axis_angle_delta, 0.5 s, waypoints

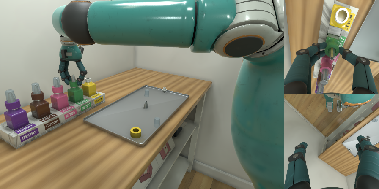R 294 -84 1161, 0 0 -100, 0 100 0, 126, tips 0 -75 146, 12 74 147, -12 74 147. L 498 573 928, 0 0 -100, -59 -81 0, 28, tips 0 26 145, 12 -19 147, -12 -20 146. Base. Camera -246 528 1170, 87 -30 -39, -31 -95 3

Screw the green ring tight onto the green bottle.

right position: 0.0 0.0 0.0
left position: 0.0 -0.5 4.1; rotation: 0.00 -0.11 0.99 0.8; gripper: 4.2; thumb: 0.0 0.5 0.0; index: 0.0 -0.9 0.0; middle: 0.0 -0.8 0.0
